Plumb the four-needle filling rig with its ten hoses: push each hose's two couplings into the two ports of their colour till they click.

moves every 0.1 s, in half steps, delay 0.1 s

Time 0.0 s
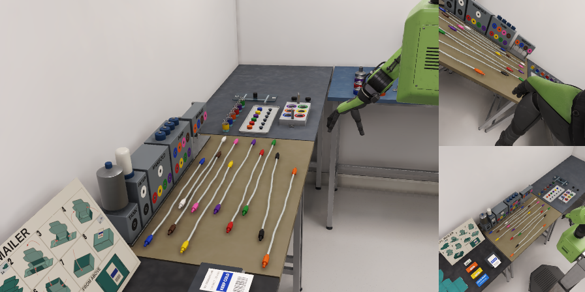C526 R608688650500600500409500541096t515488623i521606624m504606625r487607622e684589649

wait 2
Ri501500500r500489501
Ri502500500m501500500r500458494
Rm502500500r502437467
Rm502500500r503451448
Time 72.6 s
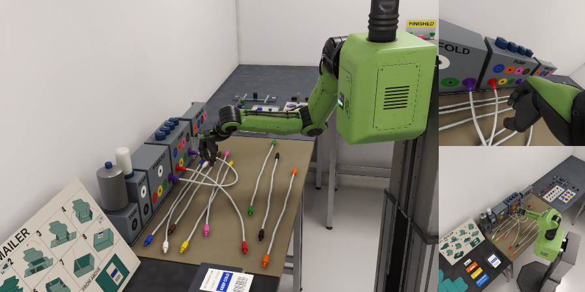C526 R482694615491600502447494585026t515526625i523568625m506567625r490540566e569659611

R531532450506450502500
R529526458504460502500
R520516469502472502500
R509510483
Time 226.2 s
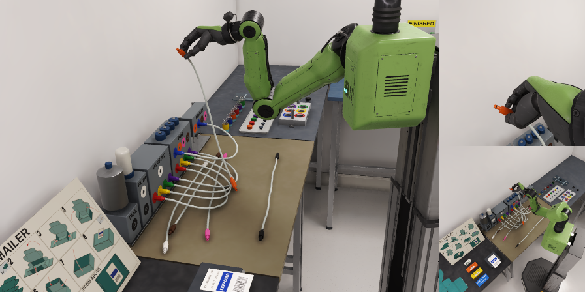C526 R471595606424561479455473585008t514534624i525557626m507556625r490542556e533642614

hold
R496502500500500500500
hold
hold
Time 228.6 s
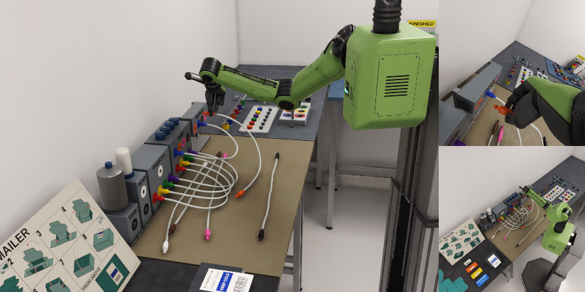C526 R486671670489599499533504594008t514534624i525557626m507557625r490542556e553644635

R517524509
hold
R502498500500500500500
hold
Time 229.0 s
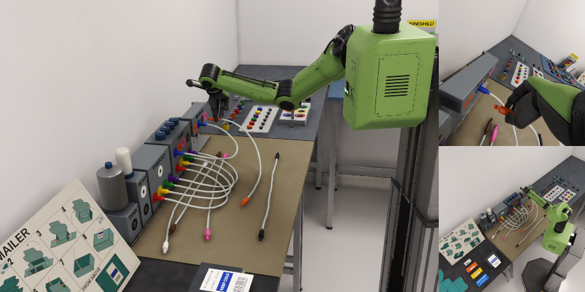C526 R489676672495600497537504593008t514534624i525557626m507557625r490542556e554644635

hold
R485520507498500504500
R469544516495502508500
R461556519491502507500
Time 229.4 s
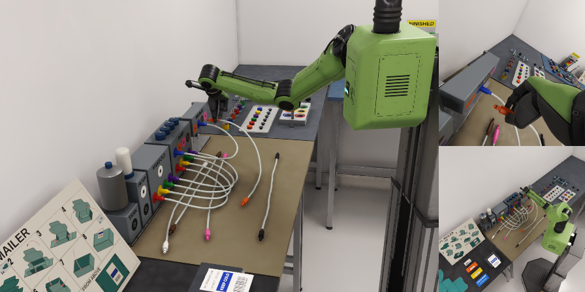C526 R488679673493600496537506593008t514534624i525557626m507557625r490542556e553644634

R459552519491502507500
R459534515491502507500
R463516512492500505500
R469502510492500503500
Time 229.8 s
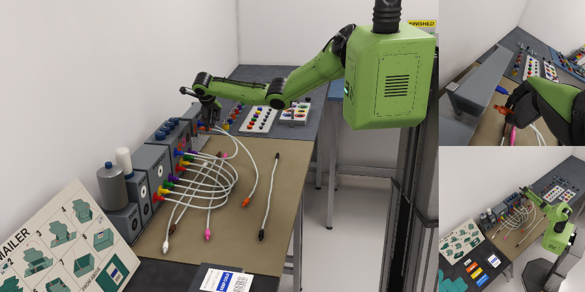C526 R479688676488599489538515592008t514534624i525557626m507557625r490542556e546641631

R477500508494500504500
R488498503
hold
hold
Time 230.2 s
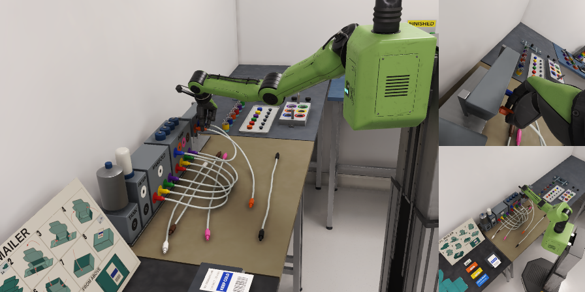C526 R475688677487598485537519591008t514534624i525557626m507557625r490542556e540636630

R498500500500500500500
hold
hold
R488498501498500502500t505532486i495483493m498486492r500501500
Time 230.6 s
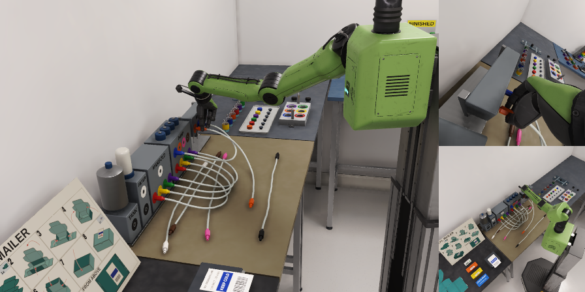C526 R475688677487598485537519591008t514534624i525557626m507557625r490542556e540636630

R478496502496500504500t508546473i494475488m498478487
R472494500497500508500t510551466i494472485m499475484
R468494498497500510500i495471485
R466496498497498510500t512550466i495470484m499474484
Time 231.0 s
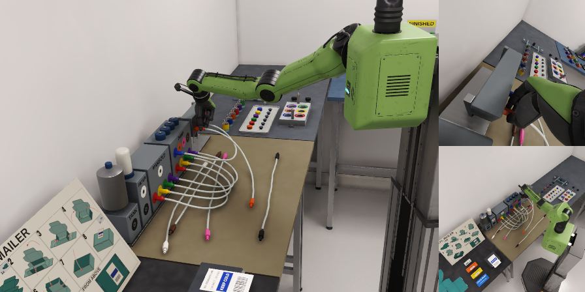C526 R473688678484597483537522590006t511536624i523557626m505557625r490543556e537634629

R460492497499496510500t512550466i494470484
R460494495501496510500
R460494493
hold
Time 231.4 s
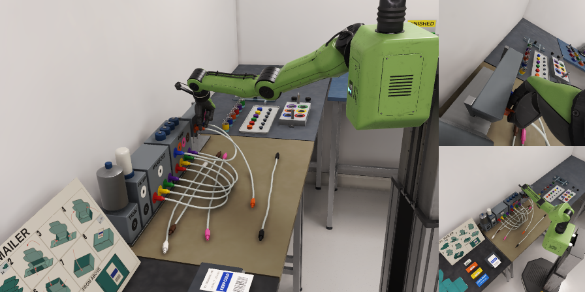C526 R472688678482597481537524590006t510537623i524558626m505557625r490543556e536631629

Rt512550466m499472483
Rt512549467i494470484m499473483
R476496496500496502500t509539478i496477489m500481488r500499502
R486498499500498498500t505512495i499495496m501497496r500499505
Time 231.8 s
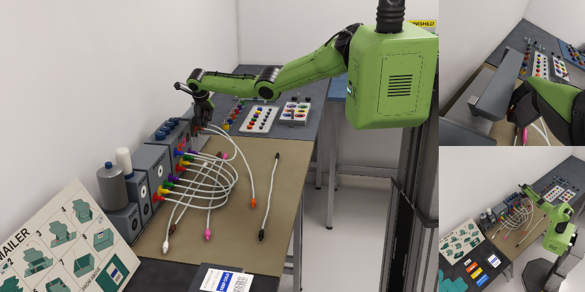C526 R471688678482597481537524590006t511537623i523558626m505558626r490543556e535631629

R494500500500498496500t504492501i502507499m502508500r500498509
R504500502500500496500t505488501i503508499m502509500r500498507
Rt505487502i501507500m502508501r500499505
R504502504t501493501i500504500m501505500
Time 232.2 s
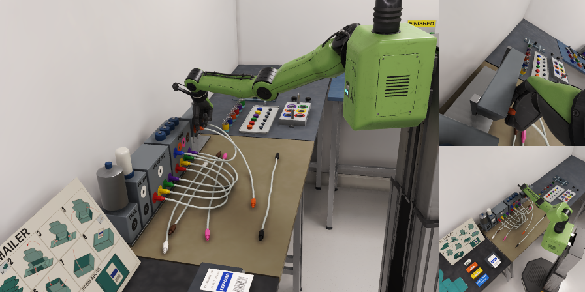C526 R471688678485597481537523590022t515529624i524566625m506565625r490540565e535631629

R504500504t500499500i500501500m501506501
R504498506500500498500i500499500m501506501
R507480511
R513460511502500496500
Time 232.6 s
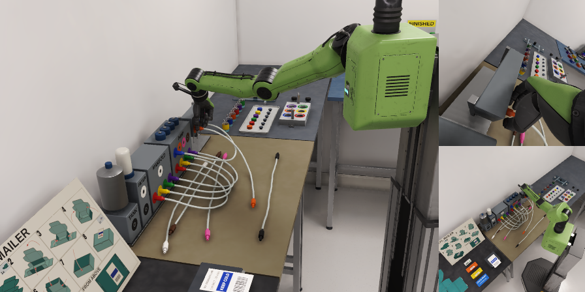C526 R472687678486597481538523590026t516526624i524568625m507566624r490540566e536631629

R526442508505500492500m500504501
R538438495509496489500m499498500
R536458472515478489500m499497500
R529484454519460491500
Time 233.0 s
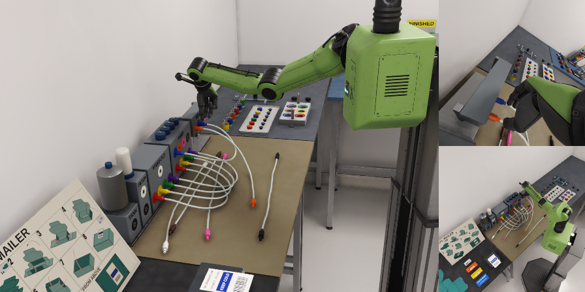C526 R478675679492599486537516592028t516526624i524567625m506570625r490540566e540633633

R526502440519452493500m500498500
R527510432518448495500
R529516422514446495500
R534518414512446495500
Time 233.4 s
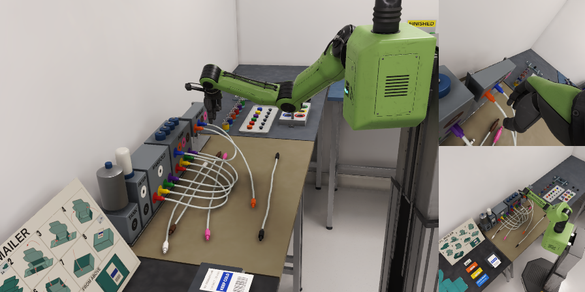C526 R485676667499600499502501600026t516526624i524567625m506567625r490540566e555646634

R536522410510446495500
R538530408506444494500
R540536407504444494500
R543542405502444496500
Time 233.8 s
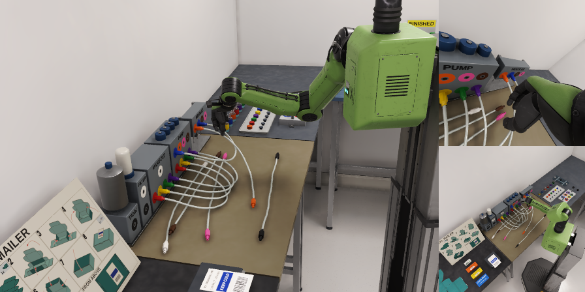C526 R493681648502600506462495592026t516526624i524567625m506567625r490540566e571655633

R545546403500444498500
R547548403498446500500
R547552401496446502500
R549554399494446504500
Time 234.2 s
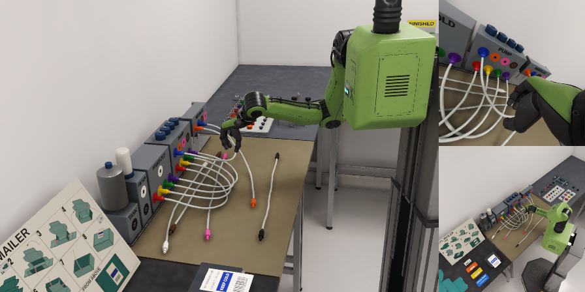C526 R503691629500600507428495570026t516526624i524567625m506567625r490540566e589661629

R555548398491446507500
R557538400493450510500
R550526417493460510500
R536514442495474508500
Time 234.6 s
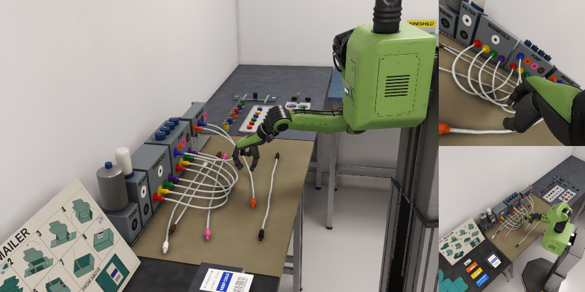C526 R514699608493600502408493538026t516526624i524567625m506567625r490540566e609664622

R520508469496488504500
R507504488498496502500
hold
hold
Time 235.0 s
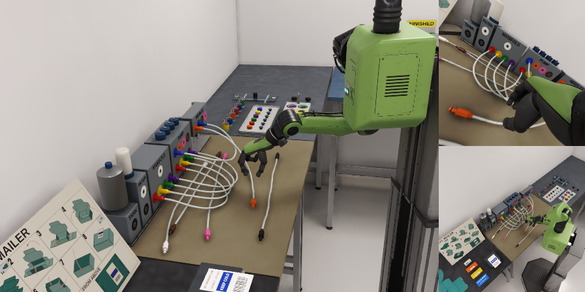C526 R518701603490599499405491530026t516526624i524567625m506567625r490540566e617664618

hold
hold
R498500498
R498502498
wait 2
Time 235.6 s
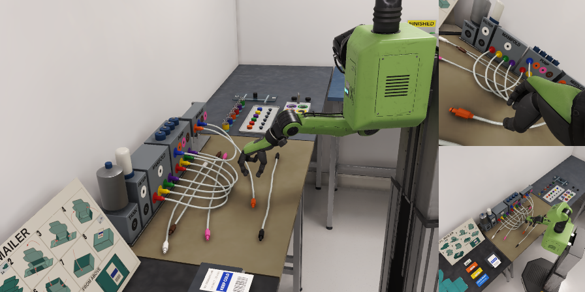C526 R518701603490600499405491530026t516526624i524567625m506567625r490540566e617664618

hold
B497500505
B489500519
B479499537
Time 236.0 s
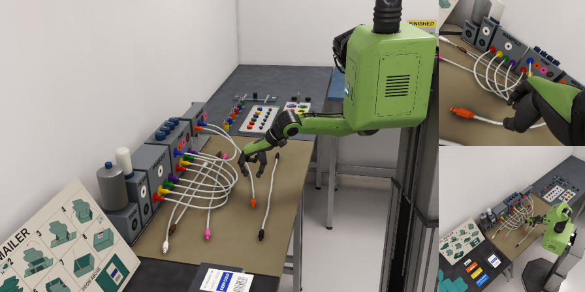C526 R518701602490600499405491529026t516526624i524567625m506567625r490540566e617664618

R504498496 B473499548
B473499547
B480499535
R496500502 B491500517
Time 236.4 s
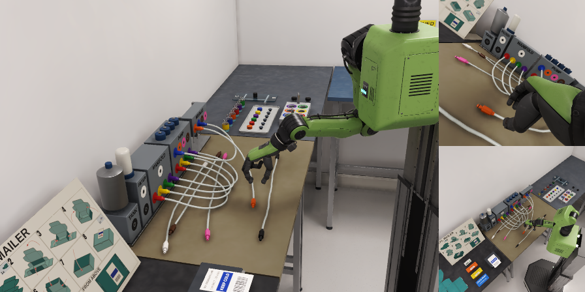C526 R522701589490599497402491516026t516526624i524567625m506567625r490540566e617664618

R494502502
hold
hold
hold
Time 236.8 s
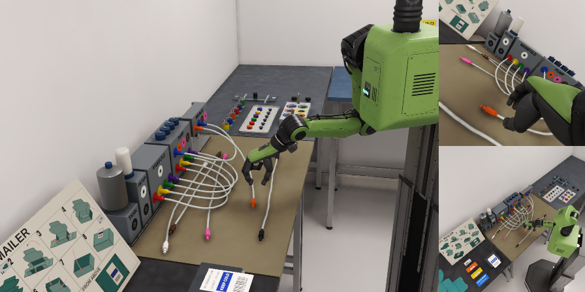C526 R521701588491600497402491515026t516526624i524567625m506567625r490540566e617664619

hold
hold
hold
hold
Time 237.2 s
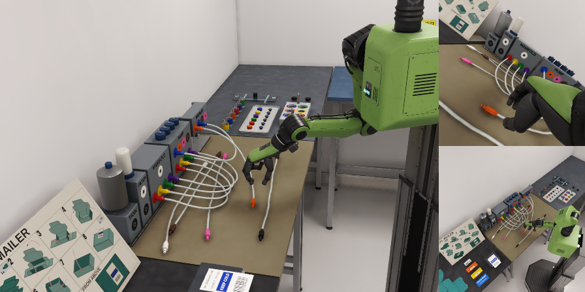C526 R522701588490600497402491515026t516526624i524567625m506567625r490540566e617664619

hold
R491522487498498498500m500499500
R480544477496498498500t500506499i500498500m500497499r500500499
R476552472496498496500t500501500i499500500m500499500
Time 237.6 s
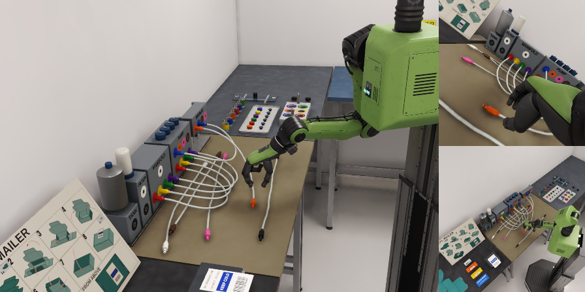C526 R520704587491600496401492514026t516526624i524567625m506567625r490540566e617665617

R482548475496498498500i500499500
R491542485498498498500m500501500
R496534496498498500500m500501500r500500501
R498518500
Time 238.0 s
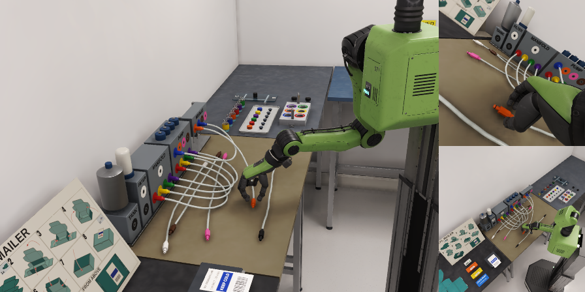C526 R517714583493600494401494513024t515527624i524566625m506566625r490540566e615670607

R500506500
hold
Rt500503500i500496500m500496500
Rt500504500i500495500m500495500
Ri500495500m500495500
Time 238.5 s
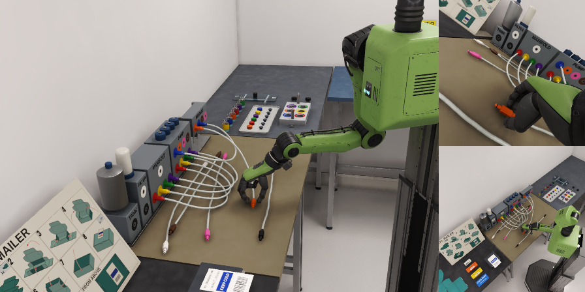C526 R517715582493600494401494513023t514528624i524565625m506566625r490540566e615670606

Rt501505500i500495500m500495500
Ri500495500m500495500
Rt500505500i500495500m500495500
Rt501500500i500499500m500495500
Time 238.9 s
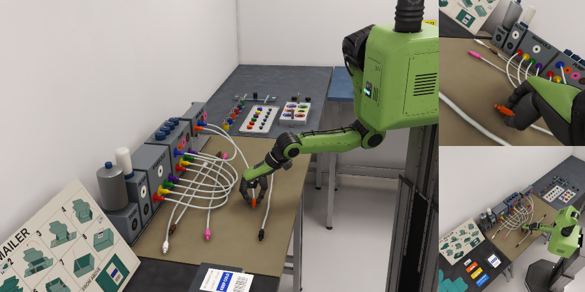C526 R517715582493600494401494513013t515531624i524559626m506559625r490540566e615670606

Rt500502500i499498500m500499500
Rt501509497i499495498m500497498r500500499
Rt502518494i498491496m499494496r500500497
Rt502523492i498489496m499491495
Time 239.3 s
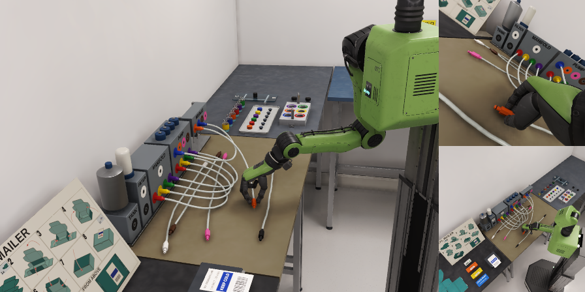C526 R517715582493600494401494513010t515531625i524557626m506556626r490540566e615670606

Rr500500497
Rt502521493i498489496r500500497
Rm500491496r500500497
Rr500500497
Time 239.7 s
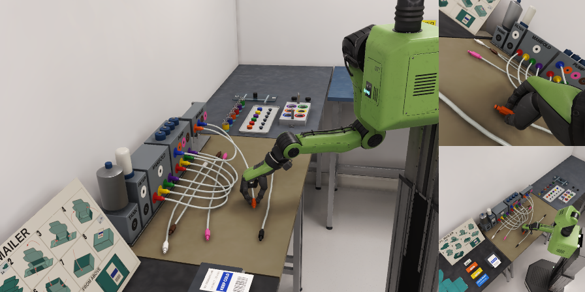C526 R517715582493600494401494513008t515533624i524557626m506556625r490541562e615670606

R498498504
R493468508500506498500i497489496r500501497
R483434513500512496500
R470416526499528492500
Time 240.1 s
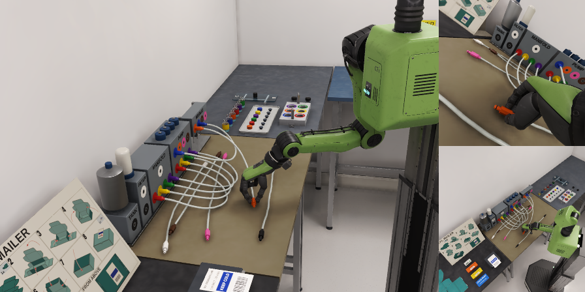C526 R517713583493600494401494514008t515533624i524556626m507556625r490541559e614670607

R459416539497542490500t502522492m499490495r500501498
R455428547497552488500
R454440551495554488500
R456452553495556492500
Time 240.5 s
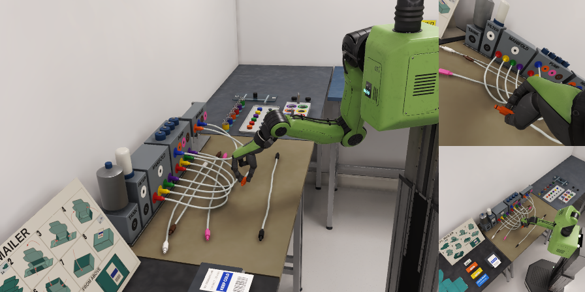C526 R509696590498600493409501541008t515533624i523557626m507556625r490542556e598670611

R456458553494556494500
R454464553494556494500
R450470555494556496500
R448476557494554498500
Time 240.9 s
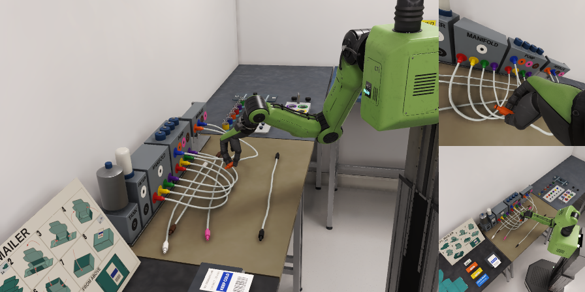C526 R500687600500599488433509574008t515533624i523557626m507556625r490542556e580667613

R448480559494554498500
R446486558494556498500
R446490560494556500500
R448496561494554500500
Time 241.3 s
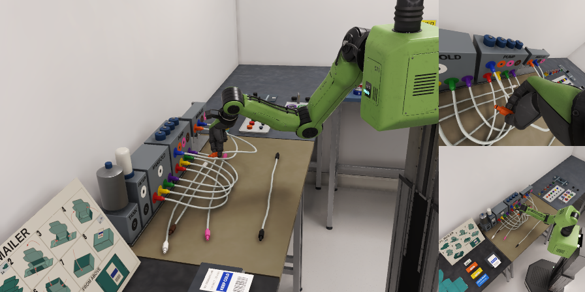C526 R488683612497599484469514594008t515533624i523557626m507556625r490542556e564660613

R450500561494554500500
R456498561494556500500
R464496558494554500500
R475496546496544500500
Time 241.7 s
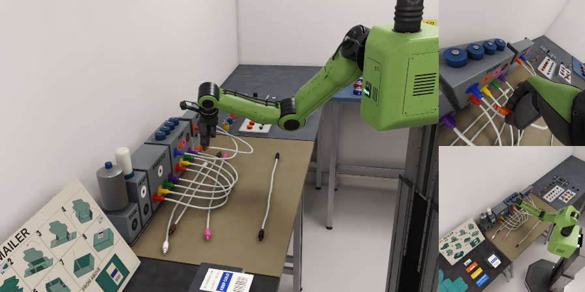C526 R477682624490598481509519598008t515533624i523557626m507556625r490542556e551652613

R486498533496532500500
R495498518498518500500
hold
hold
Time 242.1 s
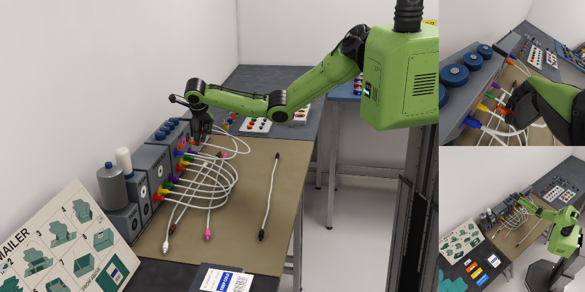C526 R472682632486597482533522592008t515533624i523557626m507556625r490542556e543646613

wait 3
R500500500
hold
hold
R490514505498500500500
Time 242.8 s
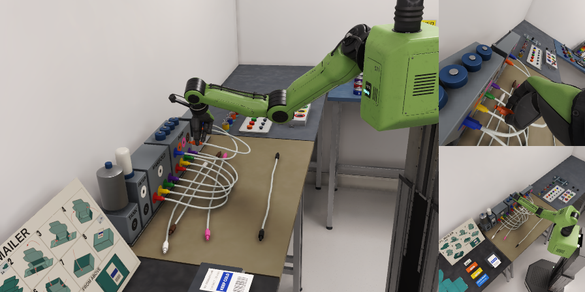C526 R473682632486597482533522592008t515533624i523557626m507556625r490542556e543646613

R479530511496502500500
R473532512496502502500
R471524510496502502500
R473512510496502502500
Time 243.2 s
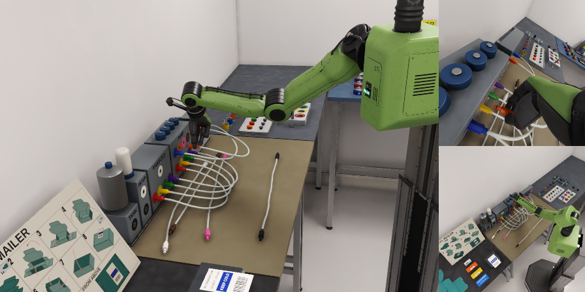C526 R469686634486597480534524591008t515533624i523557626m507556625r490542556e541644611

R475504508496500502500
R480500507496500502500
R484500505
hold
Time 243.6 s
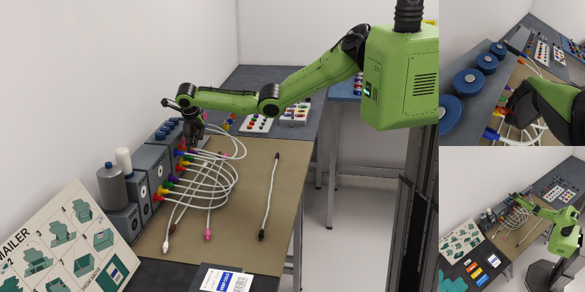C526 R464688635485596476534528590008t515533624i523557626m507556625r490542556e536639610

R498498500500500500500
hold
Rt502515495i499491497m499493497r500501500
hold
